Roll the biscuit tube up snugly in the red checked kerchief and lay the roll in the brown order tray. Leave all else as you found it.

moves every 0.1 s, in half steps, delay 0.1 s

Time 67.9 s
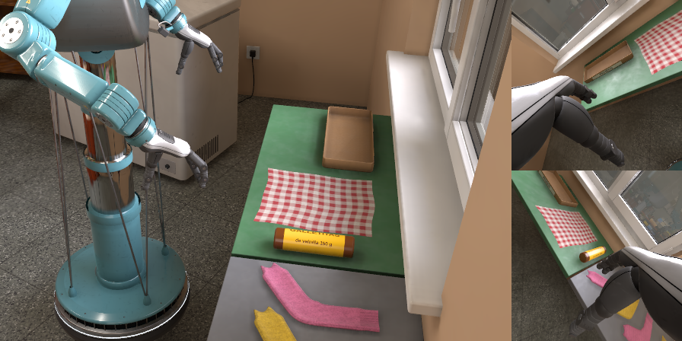C533 R464683518500600500597500524096t515488623i521606624m504606625e386620551 L466681663500600500403500476096t515512623i521394624m504394625e394639713

hold
B502496495
B507487483
B513475467
B519463453
B523454442
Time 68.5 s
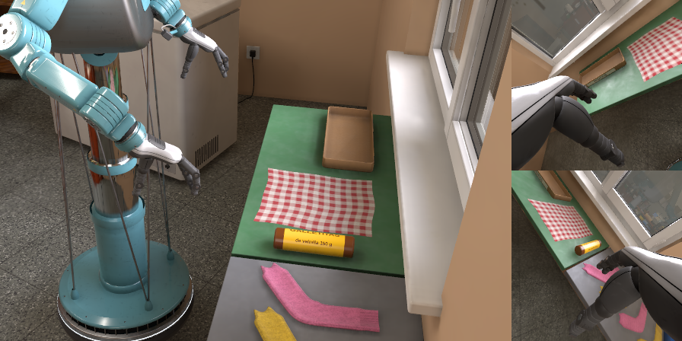C533 R459683508500600500598500518096t515488623i521606624m504606625e385620547 L472681652500600500402500482096t515512623i521394624m504394625e402639709

B526449435
B526447433
B525449436
B522455442
B518463452
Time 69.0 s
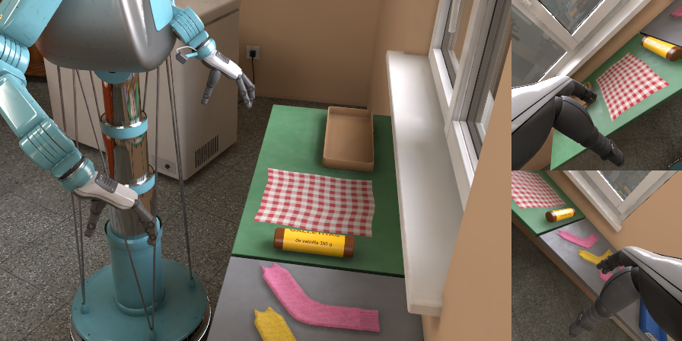C533 R442683471500600500600500493096t515488623i521606624m504606625e379620528 L489681608500600500400500507096t515512623i521394624m504394625e434639681

B513474466
B507487482
hold
hold
hold
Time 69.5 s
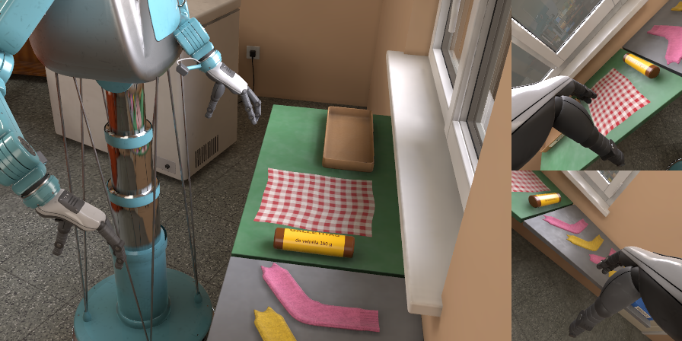C533 R433684459500600500599500484096t515488623i521606624m504606625e375620520 L492681591500600500401500516096t515512623i521394624m504394625e446639666

hold
hold
hold
hold
R511494509500496500500t500502501i500498501m500497500 L509490514500502500500t500498501i500502501m500503500
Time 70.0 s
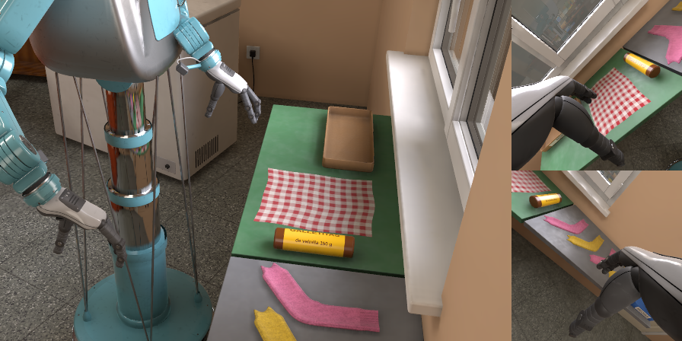C533 R433683460500600500599500484096t515488623i521606624m504606625e375620521 L492681592500600500401500516096t515512623i521394624m504394625e446639666

R523490517500490500500t500508501i500492501m500492500 L520478527500504500500t500492501i500508501m500508500
R544484528500482500500t500511501i500489501m500488500 L533464546500508500500t500489501i500511501m500512500
R560476541500476500500t500507500i500495500m500490500 L544454562500510500500t500488500i500512500m500512500
R573470552500470500500t500505500i500496500m500495500 L550446573500512500500t500488500i500511500m500512500
R581468555500466500500t500505501i500497500 L553442577500512500500t500488500i500511500m500512500e542478572
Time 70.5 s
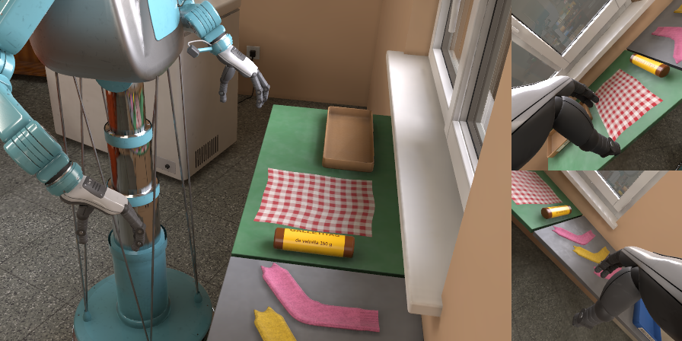C533 R443679467500600500600500499081t515498624i521596625m504594625e375620519 L499672603500600500402500522076t515499624i521408625m504408625e450638675

R583468557500464500500t500516501i500489501m500495500 L553440577500512500500t500486500i500512500m500512500
R585466557502464500500t500502500i500499500m500499500 L553440577500512500500t500488500i500511500m500512500
R585466557502466500500t500508500i500496500m500497500 L553442577500512500500t500496500i500502500m500501500
R583466557500466498500t500493499i500504499m500502500 L555442577502512500500t501484498i500510499m500505499
R584466559500466498500 L555440577502512500500t500499500i500503500m500503500
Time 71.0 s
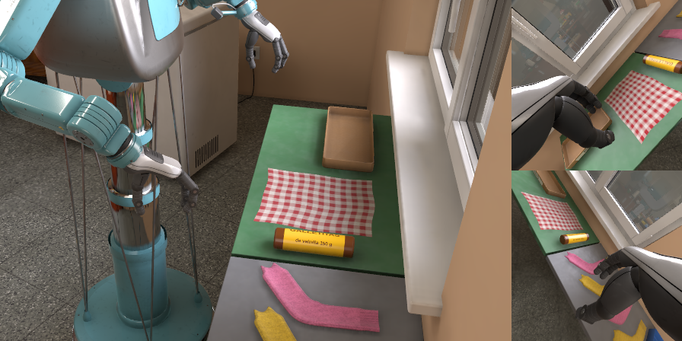C533 R464671480499600500596501527068t515507625i521590626m504591625e383620510 L512658621500600499405500532046t515483624i521422626m504422625e460631694

R586466559502464500500 L553440577500512500500t500493499i500507499m500505499
R585466557502464500500 L553442577500512500500t499504500i500498500m500501500
R583466557502466500500 L552444573500512500500t499503500i500498500
R583466557500466498500e587504473 L544452564500510502500
R583466557500466498500e595504480 L535462550500508502500
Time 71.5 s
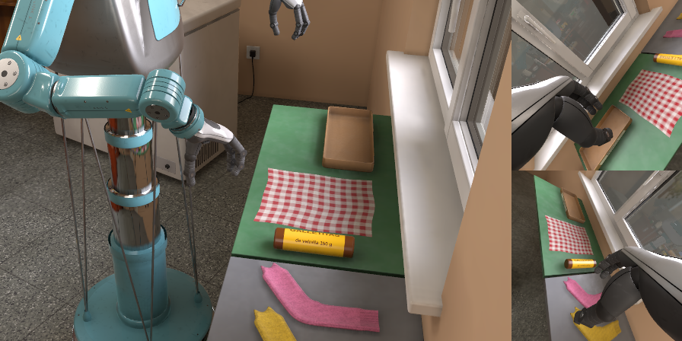C533 R488662497499600500581501559076t515502624i521592625m504593625e400620499 L527641643500600500410500543039t515480624i521426625m504426625e467618711

R583466557502464500500 L522474533500504500500
R583466557502464500500 L513486517
R585466557500466498500 L504496508500500500500
R586466559500466498500
R586466559502466500500
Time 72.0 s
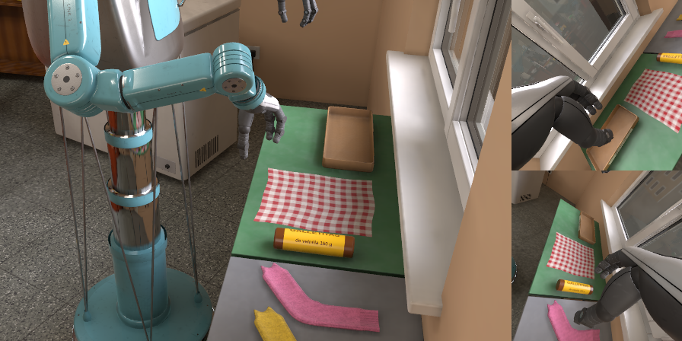C533 R510653513500600499558501582076t515502624i521592625m504593625e427619496 L531637649500600500411500546040t515480624i521426625m504426625e469612716

R586464559502466500500
R585464557500464498500
R583466557500464498500
R579468553500468498500 L500500500
R571470548500472498500
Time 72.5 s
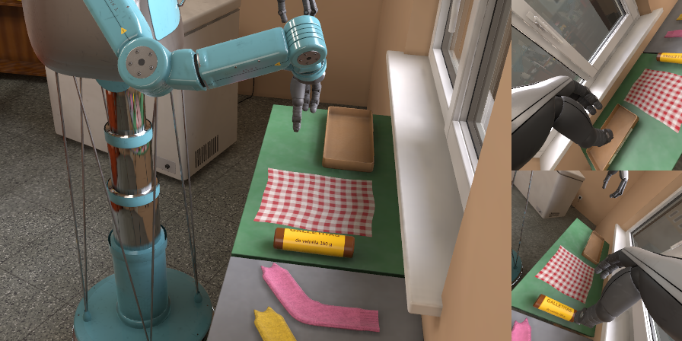C533 R530645526500600500532500595076t515502624i521592625m504593625e458612504 L531637649500600500411500545040t515480624i521426625m504426625e469612716

R550478535500480498500
R531486522500488500500
R517494511500494500500
R512496507500496500500
hold
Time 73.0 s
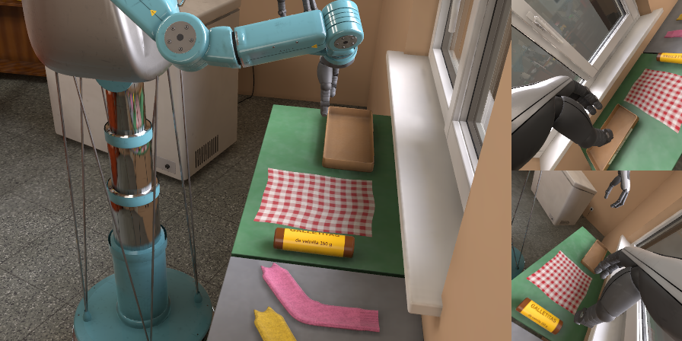C533 R542640535500600500515500599076t515502624i521592625m504593625e473603512 L531637649500600500411500545040t515480624i521426625m504426625e469612716

R502498502
hold
hold
hold
R500502500 L500502500
R500508500e500510502 L500508500e502502504
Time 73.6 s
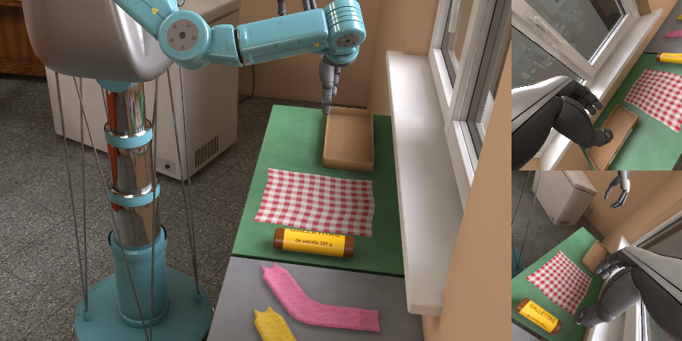C533 R543640535500600500515500599076t515502624i521592625m504593625e474603513 L531637649500600500411500545040t515480624i521426625m504426625e469612716

R500518500e500520504 L500516500e502510504
R500526500e500530502 L500524500e502522502
R500532500e500536500 L500532500e502532502
R500540500e500542500 L500540500e502540502
R500546500e500546500 L500546500e500544500
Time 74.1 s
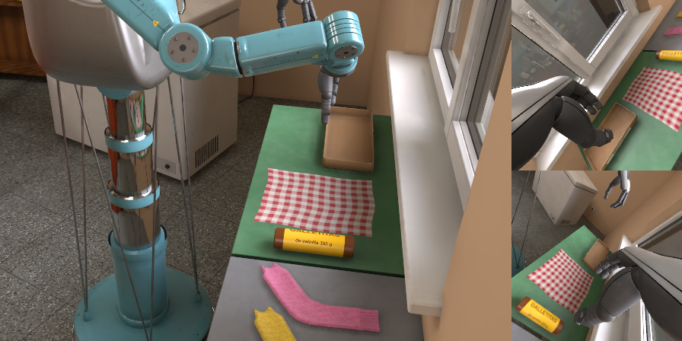C533 R543646535500600500515500599076t515502624i521592625m504593625e474608513 L531643650500600500411500545040t515480624i521426625m504426625e469616717

R502554500e500548500 L500554500e498546500
R502552500e500548500 L500552500e498546502
R500548500e500548500 L500548500e500544502
R500544500e500548500 L502544500e502542500
R500544500e500546498 L500544500e502542500
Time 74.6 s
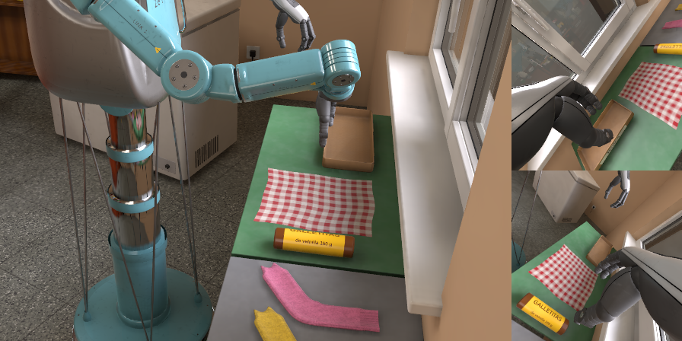C533 R543658535500600500515500599076t515502624i521592625m504593625e474621513 L531655649500600500411500546040t515480624i521426625m504426625e469628717

R500540500e502544498 L500540500e502542502
R500540500e500546498 L500542500e502542502
R500540500e502546498 L500542500e502542502
R500544500e500546498 L500544500e502542502
R500542500e502546496 L500542500e502540502
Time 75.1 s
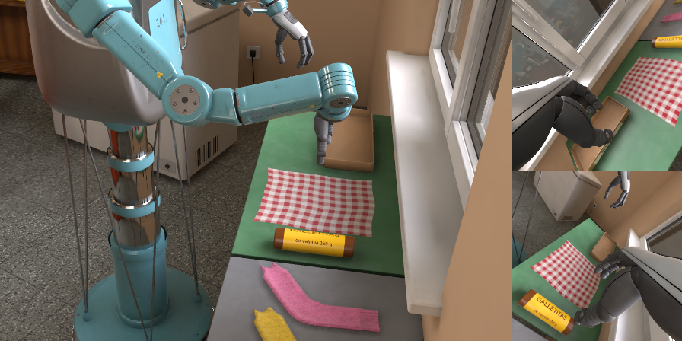C533 R543669535500600500515500599076t515502624i521592625m504593625e475633513 L531666649500600500411500545040t515480624i521426625m504426625e469639718

R500542500e502546496 L500540500e504542502
R500544500e502548496 L500542500e502542502
R500544498e502548498 L500542500e502542502
R500540498e502546496 L500542500e504542502
R500542500e502548496 L500542500e504542502
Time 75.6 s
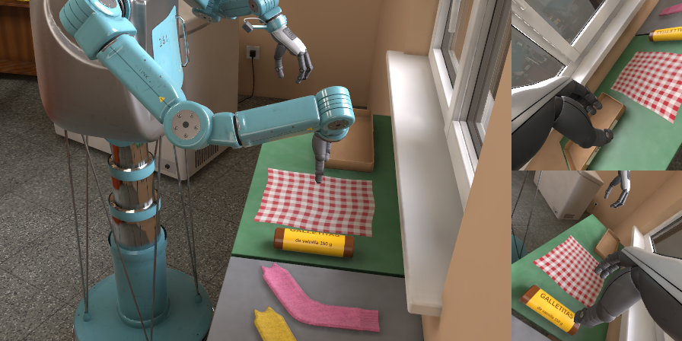C533 R543682535500600500515500599076t515502624i521592625m504593625e475646512 L531679649500600500411500546040t515480624i521426625m504426625e470650718

R500546500e502548496 L500544500e502544502
R500544500e502548496 L500542500e504542502
R500542500e502548496 L500542500e504542502
R500542500e502548496 L500542500e504542502
R500542500e502548496 L500544500e504542502
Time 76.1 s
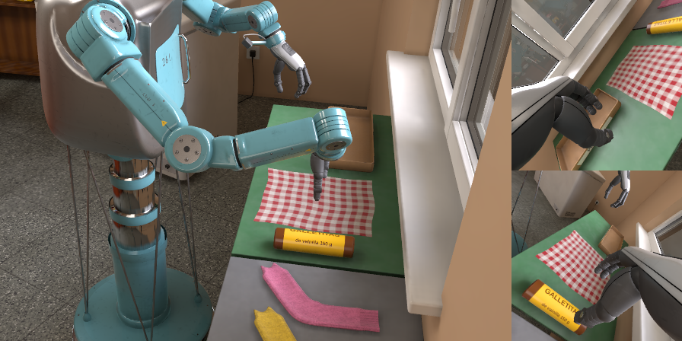C533 R543692535500600500515500599076t515502624i521592625m504593625e475658511 L531689649500600500411500546040t515480624i521426625m504426625e470661719

R500540500e502548496 L500542500e504540504
R500542500e502548496 L500542500e504540504
R500542500e502548494 L500542500e504540502
R500542500e502548494 L500542500e504542502
R500540500e502548494 L500540500e504540504
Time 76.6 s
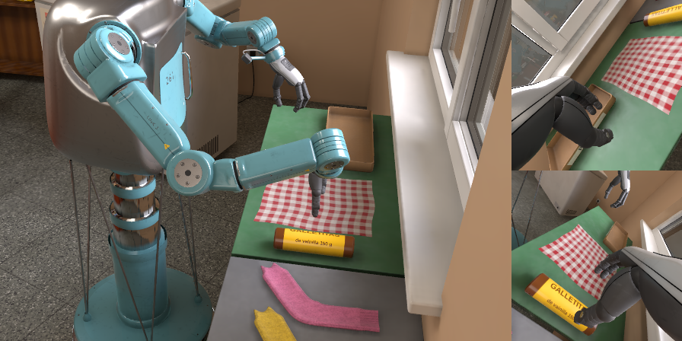C533 R543704535500600500515500599076t515502624i521592625m504593625e475671510 L531701649500600500411500545040t515480624i521426625m504426625e471672719

R500540500e502548492 L500540500e504540504
R500536500e504546492 L500536500e506540504
R500530500e504546492 L500532500e510538503
R500522500e504536492 L500522500e508528504
R500514500e502520494 L500514500e504516502
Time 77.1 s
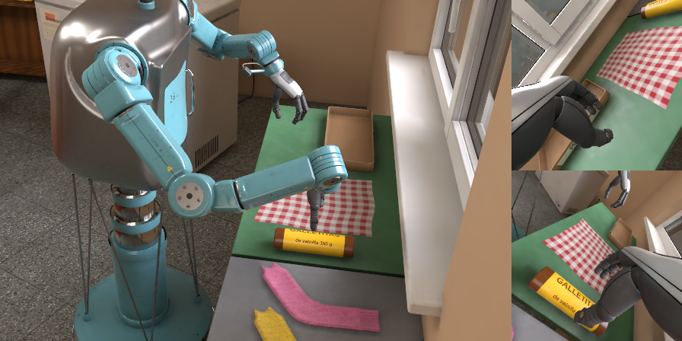C533 R543714535500600500515500599076t515502624i521592625m504593625e476684508 L531711649500600500411500545040t515480624i521426625m504426625e473682720

Le500506502
hold
hold
R500502500 L500502500
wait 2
R500524500t500502500i500498500
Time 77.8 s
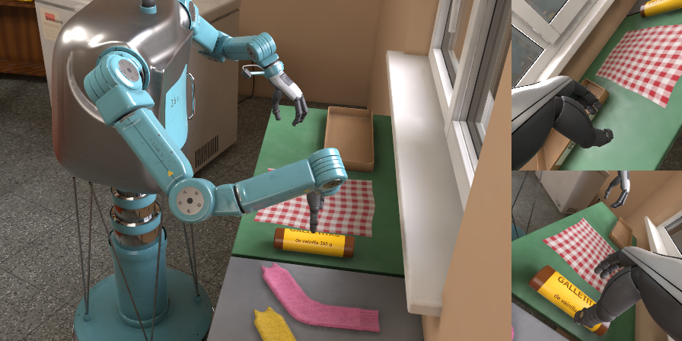C533 R543715535500600500515500599076t515502624i521592625m504593625e476686507 L531712649500600500411500545040t515480624i521426625m504426625e473684721

R500546500t500509501i500494501m500497500
R500558500t500502500i500497500m500498500
R500560500t500506500i500496500m500498500
R500560500t500498500i500501500m500499500
R500556500500500498500m500499500
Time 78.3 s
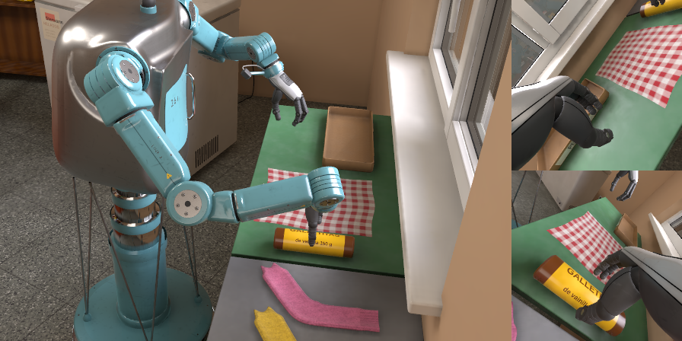C533 R543725535500600500515500599067t515507625i521588625m504591625e474689508 L531712649500600500411500545040t515480624i521426625m504426625e473684721

R500550500t500497500
R500540500
R500522500
R500508500
hold
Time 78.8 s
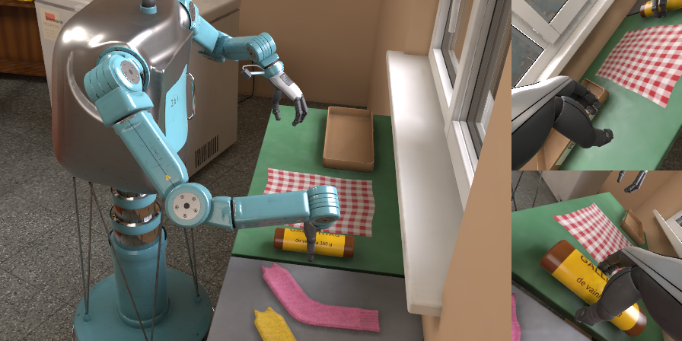C533 R543737535500600500515500599070t515505625i521589626m504590625e473692510 L531712649500600500411500545040t515480624i521426625m504426625e473684721

hold
Rt500504500i500496500m500495500
hold
Rt500504500i500496500m500495500
Rt500504500i500496500m500495500
Ri500496500m500495500
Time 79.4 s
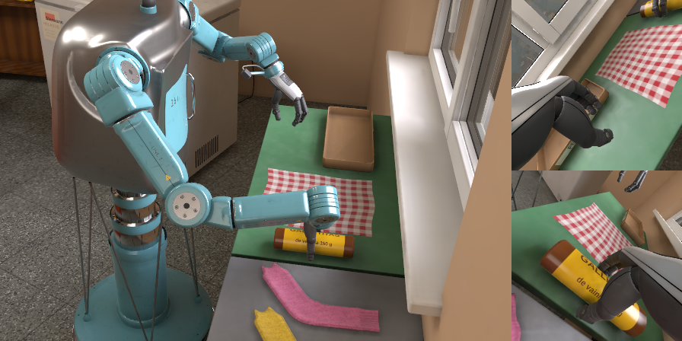C533 R543737535500600500515500599061t515509625i521585626m504584625e473692510 L531712649500600500411500545040t515480624i521426625m504426625e473684721

Rt500504500i500496500m500495500
Rt500504500i500495500m500495500
Rt500504500i500495500m500495500
Rt500504500i500495500m500495500
Rt500504500i500494500m500495500
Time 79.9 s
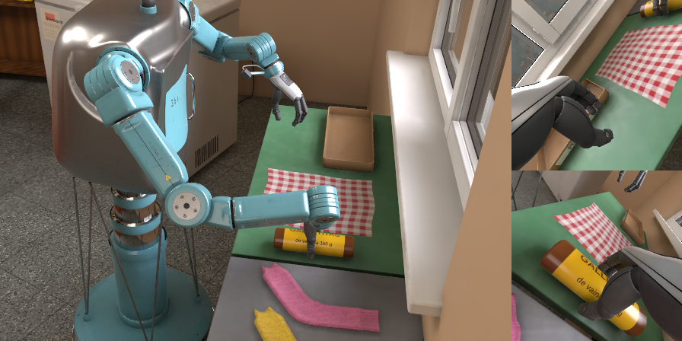C533 R543737535500600500515500599049t515514625i521578626m504577625e473692510 L531712649500600500411500545040t515480624i521426625m504426625e473684721

Rt500499500i500494500m500501500
Rt500503499i500498499m500499499
Rt500509499i500497499m500498499
Rt501515498i500494499m500495499
Ri500492499
Rt501513498i500491498m500494499
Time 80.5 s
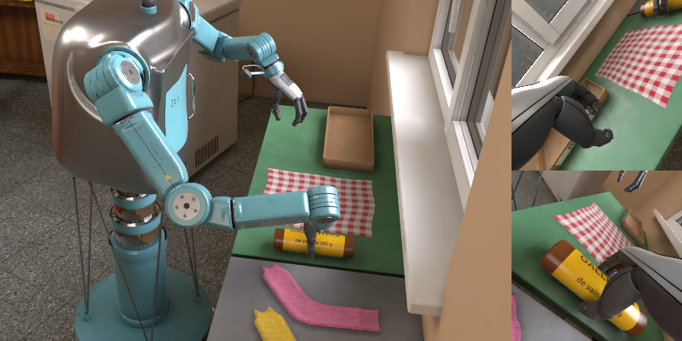C533 R543737535500600500515500599043t515517624i521574625m504575625e473692510 L531712649500600500411500545040t515480624i521426625m504426625e473684721

Ri500490498m500493499
Rm500494499
Ri499492499
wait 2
R500478500
R500456502
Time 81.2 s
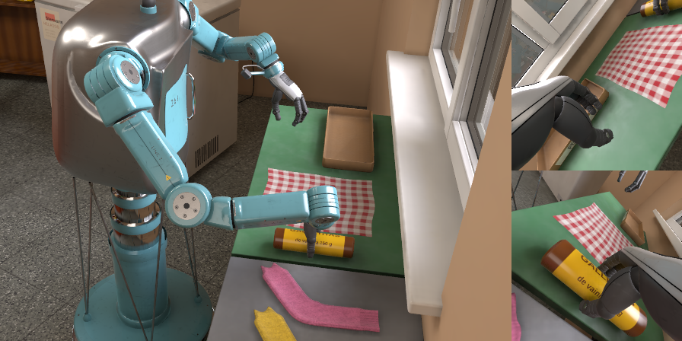C533 R543737535500600500515500599040t516518624i521573625m504573625e473692510 L531712649500600500411500545040t515480624i521426625m504426625e473684721

R501448512500506500500
R501454522500512500500
R504470528500524500500
R504484530500532500500
R502494532502536502500
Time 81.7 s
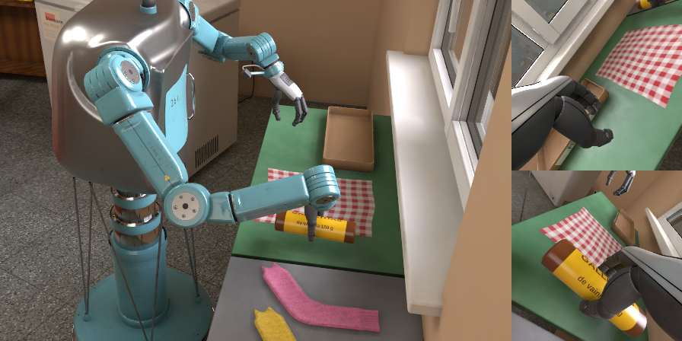C533 R544726539501600500524500597040t516518624i521573625m504573625e472692509 L531712649500600500411500545040t515480624i521426625m504426625e473684721

R504496534502538500500
R504500536500538500500
R502502538500536500500
R502502540500536500500
R504500538500538500500
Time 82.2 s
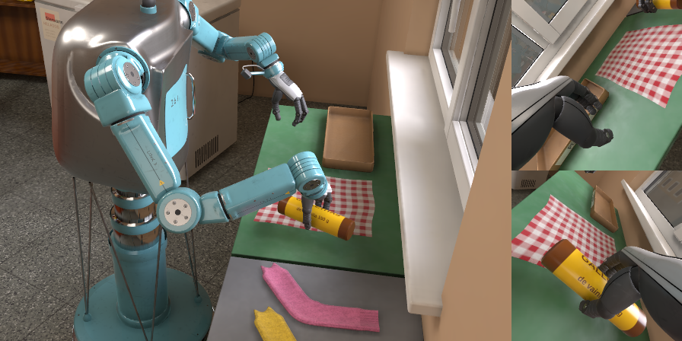C533 R544726547500600500552500585040t516518624i521573625m504573625e467698513 L531712649500600500411500545040t515480624i521426625m504426625e473684721

R504500540500538500500
R504500540500536500500
R504500540500536500500t499512498
R502500538500536500500
R502500538500538500500
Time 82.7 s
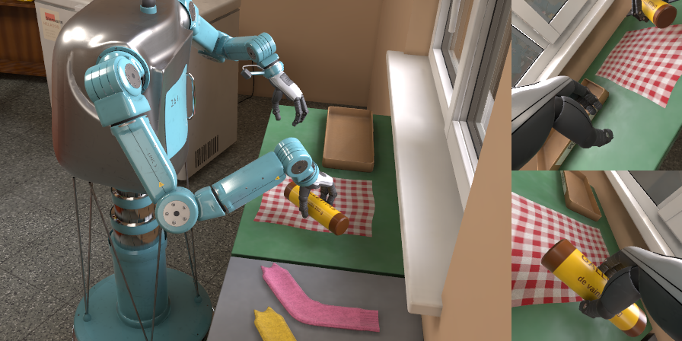C533 R546726558500600500579500561040t515518624i521573625m504573625e465703521 L531712649500600500411500545040t515480624i521426625m504426625e473684721

R504500538500538500500e498512534
R504500538500536500500e504506526
R504500538500536500500e509502520
R504500540500538500500e513498519
R502500538500538500500e515496521
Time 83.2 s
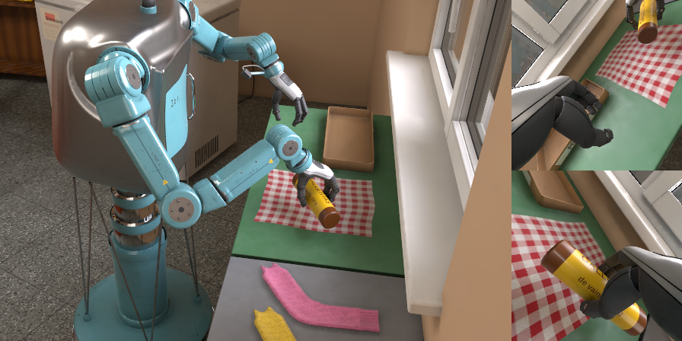C533 R547726567500600500594500534040t514518624i521573625m504573625e465705529 L531712649500600500411500545040t515480624i521426625m504426625e473685721

R502500538500536500500e517494523
R504500534500536500500e519494525
R504500534500536500500e522492527
R504500532500536498500t501512498e523490525
R502504540500526500500e523488525
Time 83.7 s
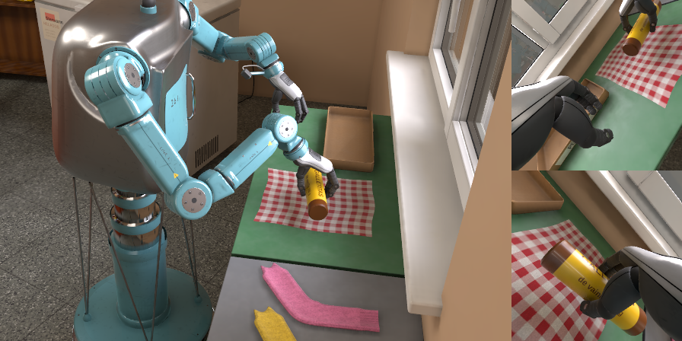C533 R548727578500600500600500497040t514518624i521573625m504573625e470704535 L531712649500600500411500545040t515480624i521426625m504426625e473685721

R505508546500514500500e520490531
R505510546
R504510540
R501506524
hold
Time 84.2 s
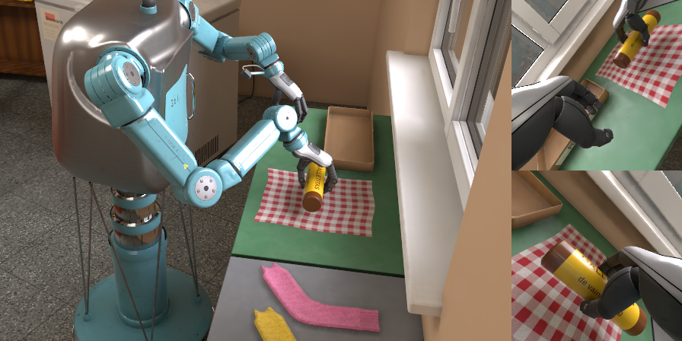C533 R549729589500600500599500484040t515518624i521573625m504573625e474702543 L531712649500600500411500545040t515480624i521426625m504426625e473684721

hold
hold
R500514500502502500500
R500530498
R500536498
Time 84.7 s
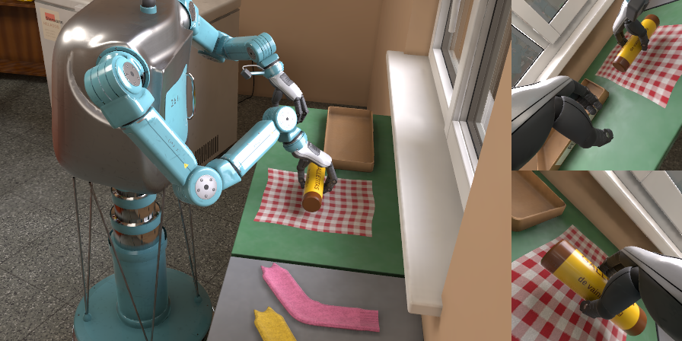C533 R549730590500600500599500484040t515518624i521573625m504573625e474702544 L531712649500600500411500545040t515480624i521426625m504426625e473684721

R502530498t501509499i500494499m500496499
R502518500t500503500i500498500m500498500
Rt500499500i500501500m500501500
Rt500499500i500501500m500501500
Rt500499500i500502500m500502500
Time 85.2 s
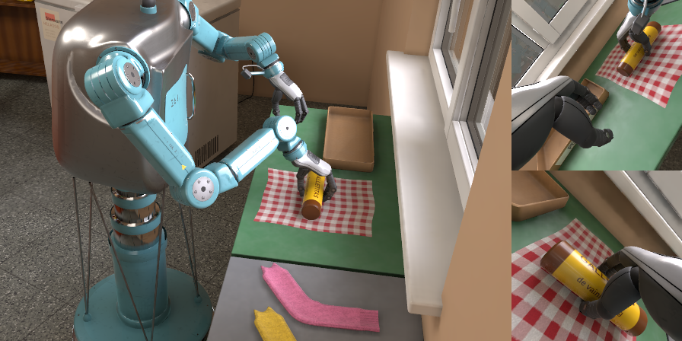C533 R549737589500600501599500484044t515516624i521574626m504574626e472703544 L531712649500600500411500545040t515480624i521426625m504426625e473684721

Rt500499500i500502500m500502500
Rt500495500i500507500m500507500
Rt500490500i500513500m500511500
Ri500510500
Rt500497500i500504500
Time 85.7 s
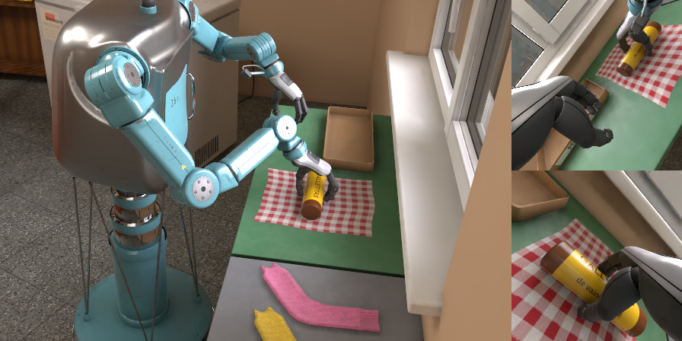C533 R549736590500600501599500484061t515508624i521585626m504584626e472703544 L531712649500600500411500545040t515480624i521426625m504426625e473684721

hold
hold
R498478500
R498452500 L500500498
R498430498 L497506484
R494426494t500504500i500499500m500497500 L496514464500498500500
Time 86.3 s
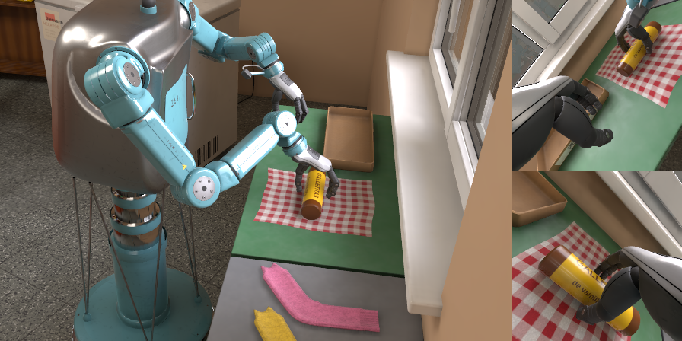C533 R549732590500600501599500484065t515507624i521587626m504587626e473702544 L531712649500600500411500545040t515480624i521426625m504426625e473685720

R467444480500494500500t500509500i500493500m500491500e500498474 L493522440500496500500
R438472464498488500500t500511500i500489500m500488500e473514447 L489528422500494500500
R417500449498484500500t500504500i500490500m500494500e450524427 L487532411500492498500
R409514445500482500500t500503500i500495499m500496499e437522414 L487534409500492498500
R409520445500482502500t500499500e431516414 L487530415500492498500
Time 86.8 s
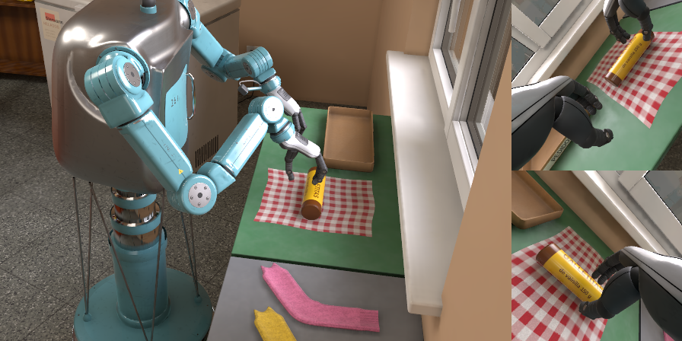C533 R538720583501600500600499491045t515516624i521577626m504576626e470704535 L529718633500600500409500542040t515480624i521426625m504425625e478697705

R417518453498484502500t501503499i500497499m500497499e432508426 L490526426500494500500
R440514465498488500500t500501500i500499500m500499500e447504447 L493518448500496500500
R463510478500492500500t500502500 L494512470
R483506489500496502500t500507500i500497500m500498500 L497506486
Rt500502500i500500501m500500501
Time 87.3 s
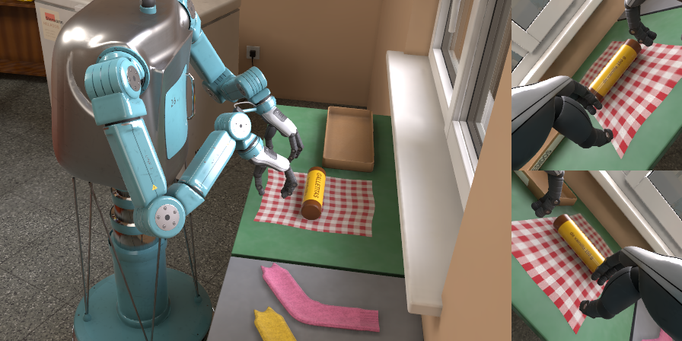C533 R520724572501600500600499503041t515518624i521573625m504574625e455706518 L527724617501600500407500537040t515480624i521426625m504425625e480705689

Rm500501500
Rt500498500i500502500m500501500
hold
Rt500499500
hold
L500502502
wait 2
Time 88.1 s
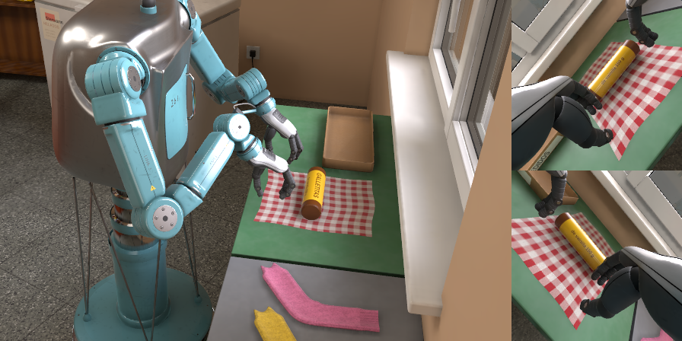C533 R519724572501600500600499504040t515520624i521574625m504574625e454706517 L526724616501600500407501537040t515480624i521426625m504425625e480705689

hold
R500520500 L500520500500498500500
R500540500500498500500 L500538500
R500548500 L500546500498498500500
R500542500 L500542498
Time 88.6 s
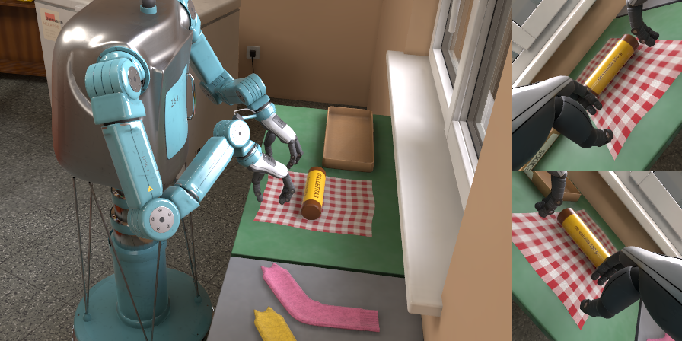C533 R519729572501600500600500505040t515520624i521574625m504574625e452707517 L526729616501600500407501536040t515480624i521426625m504425625e478705689

R500536500 L500536498
R500530498 L500530500
R500520500 L500518500
hold
R500500500
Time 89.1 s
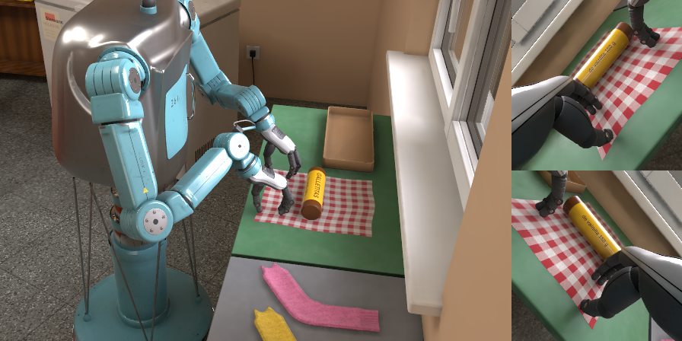C533 R519737572500600500600500505040t515520624i521574625m504574625e448708516 L526737616501600499407501536040t515480624i521426625m504425625e474706691

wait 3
L500500500
R500504500 L500504500
R500508500 L500506500
R500510500 L500508500
R500510500 L500508502
L500506502
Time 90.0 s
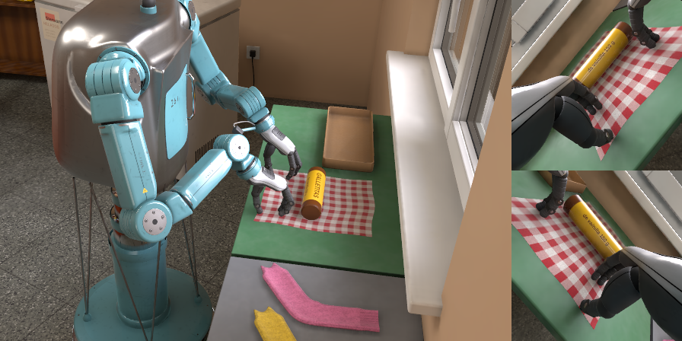C533 R519738572501600500600499505040t515519624i521574625m504574625e448708516 L526738616501600499407501536040t515480624i521426625m504425625e474707691

hold
Lt500501501
Rt501500501
hold
Rt501505500i500496500m500496500 Lt500496500i500504500m500504500
Lt500495500
Ri500496500m500495500 Li500504500m500504500
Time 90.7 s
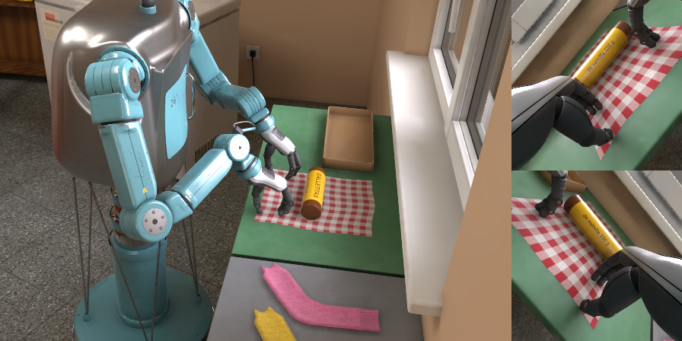C533 R519738572500600500600500505039t515519624i521573625m504573625e448708516 L526738616501600499407501536038t515480624i521426625m504426625e474707691

R500510500t501505500i500496500m500495500 L502506500t500495500i500504500m500504500
Ri500496500m500495500 Lt500495500i500504500m500504500
Rt501505500i500496500m500495500 Lt500495500i500504500m500504500
Rt501506500i500496500m500495500 Lt501495500i500504500m500504500
Ri500495500m500495500 Lt501494499i500504500m500504500
